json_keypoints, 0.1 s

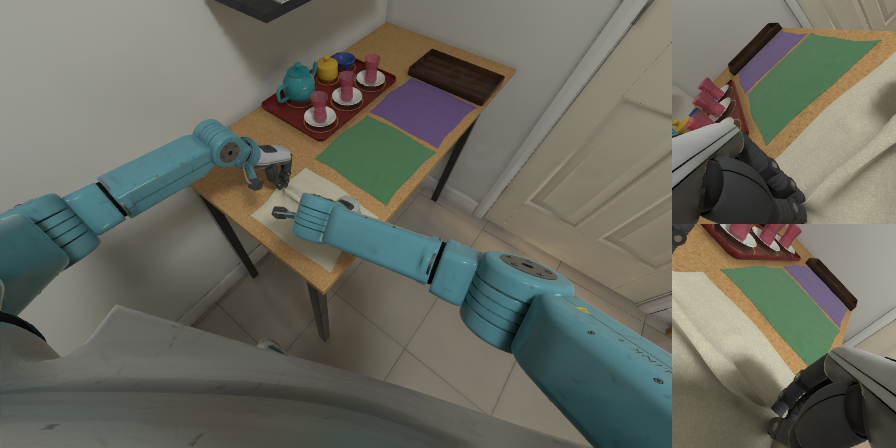R 453 95 26, -1 0 -100, 95 -31 -1, 0, tips 16 48 121, 21 63 124, 4 58 125. L 541 273 39, 0 0 -100, -91 41 0, 0, tips 15 -39 125, 22 -49 125, 4 -45 124. Base. Head 15 58. Camera 116 18 607, 51 14 -85, 26 -97 0
{"right": {"points": [453.6, 94.3, 146.1, 443.2, 97.8, 26.2, 462.1, 91.5, 26.0], "thumb": [16.4, 48.3, 121.4], "index": [20.5, 63.3, 124.2], "middle": [3.9, 58.3, 124.6]}, "left": {"points": [540.7, 273.0, 158.6, 531.5, 276.8, 38.6, 549.8, 268.7, 38.6], "thumb": [15.2, -38.7, 125.4], "index": [21.6, -49.5, 125.4], "middle": [4.4, -44.7, 123.9]}, "base": [0.0, 0.0, 0.000], "head": [0.263, 1.013]}

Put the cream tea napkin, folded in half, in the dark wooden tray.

{"right": {"points": [452.5, 94.7, 153.1, 442.0, 97.4, 33.2, 461.4, 90.9, 33.1], "thumb": [16.4, 53.2, 119.3], "index": [20.5, 60.8, 123.2], "middle": [3.9, 55.6, 123.5]}, "left": {"points": [540.6, 273.1, 158.5, 531.2, 276.9, 38.5, 549.9, 268.6, 38.5], "thumb": [21.1, -82.6, 100.4], "index": [17.9, -22.2, 109.3], "middle": [5.7, -34.2, 117.3]}, "base": [0.1, -0.1, 0.000]}
